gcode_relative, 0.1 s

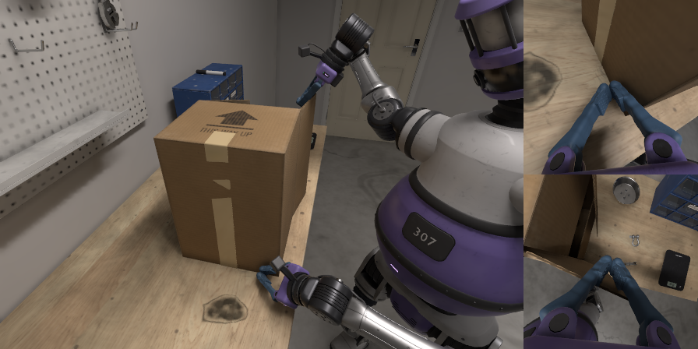R 255 -404 359, 40 -35 -85, -67 -74 -1, 0. L 519 -172 28, 22 -86 -47, -76 -45 47, 0. Camera 749 215 649, -41 -71 -57, -86 50 0

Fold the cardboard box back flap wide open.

T1 G91 G1 X-8.1 Y16.0 Z-0.2 A1.0 B1.1 C0.3 S0.0
T2 G91 G1 X0.0 Y0.0 Z0.0 A0.0 B0.0 C0.0 S0.5
